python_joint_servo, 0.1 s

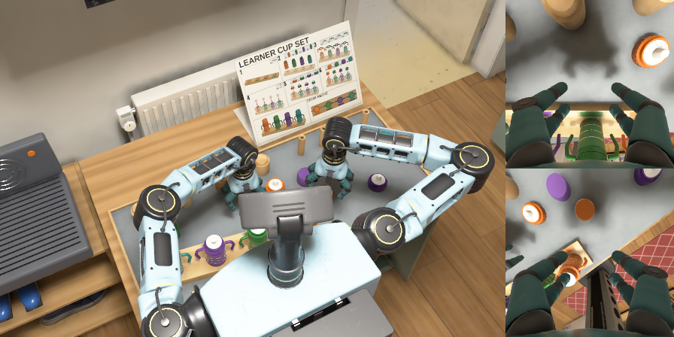R joints 116 87 -116 136 -89 88 0, 338 -298 192, 1 2 -100, -66 -75 -2, 60, tips 19 -38 131, 19 38 131, -19 38 131, -19 -38 131. L joints 92 -10 -111 62 -78 72 -30, 464 -100 99, 0 1 -100, -17 -98 -1, 60, tips 18 38 131, 19 -39 131, -19 -38 131, -19 38 131. Torso joints 623. Base. Camera -318 223 1403, 54 -24 -81, -45 -89 -3
right.servo_j([2.022, 1.518, -2.016, 2.371, -1.548, 1.541, 0.000])
right.gripper.move(0.060)
right.move_thumb(0.019, -0.038, 0.131)
right.move_index(0.019, 0.038, 0.131)
right.move_middle(-0.019, 0.038, 0.131)
right.move_ring(-0.019, -0.038, 0.131)
left.servo_j([1.604, -0.170, -1.942, 1.089, -1.362, 1.258, -0.526])
left.gripper.move(0.060)
left.move_thumb(0.018, 0.038, 0.131)
left.move_index(0.019, -0.039, 0.131)
left.move_middle(-0.019, -0.038, 0.131)
left.move_ring(-0.019, 0.038, 0.131)
torso.move(0.623)
base.move(0.000, 0.000, 0.000)

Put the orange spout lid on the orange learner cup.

right.servo_j([2.035, 1.725, -2.043, 2.300, -1.631, 1.609, -0.536])
left.servo_j([1.591, -0.200, -1.944, 1.062, -1.368, 1.251, -0.520])
left.move_middle(-0.019, -0.039, 0.131)
